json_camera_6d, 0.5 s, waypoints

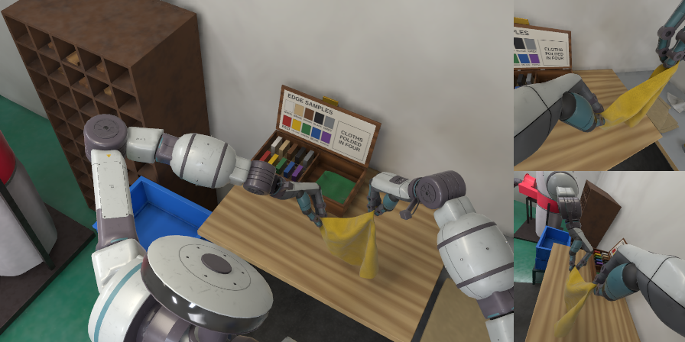R 335 106 1407, -9 61 79, -53 -70 48, 0, tips 21 53 153, 32 65 156, 6 62 154. L 195 151 1552, 45 86 23, -63 49 -60, 0, tips 20 -51 153, 30 -64 155, 6 -59 154. Base. Camera 1524, -1 -64 -77
{"right": {"position": [0.335, 0.106, 1.407], "rotation": [-0.841, 0.379, -0.386, -0.533, -0.698, 0.478], "gripper": 0.000, "thumb": [0.021, 0.053, 0.153], "index": [0.032, 0.065, 0.156], "middle": [0.006, 0.062, 0.154]}, "left": {"position": [0.195, 0.151, 1.552], "rotation": [0.628, -0.120, -0.769, -0.634, 0.493, -0.595], "gripper": 0.000, "thumb": [0.020, -0.051, 0.153], "index": [0.030, -0.064, 0.155], "middle": [0.006, -0.059, 0.154]}, "base": [0.000, 0.000, 0.000]}

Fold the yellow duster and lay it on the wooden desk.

{"right": {"position": [0.362, 0.142, 1.402], "rotation": [-0.962, 0.159, -0.223, -0.261, -0.780, 0.568], "gripper": 0.000, "thumb": [0.026, 0.085, 0.139], "index": [0.028, 0.040, 0.144], "middle": [0.007, 0.053, 0.149]}, "left": {"position": [0.201, 0.151, 1.532], "rotation": [0.695, 0.068, -0.715, -0.632, 0.531, -0.564], "gripper": 0.000, "thumb": [0.025, -0.082, 0.139], "index": [0.028, -0.040, 0.144], "middle": [0.007, -0.050, 0.149]}, "base": [0.000, 0.000, 0.000]}
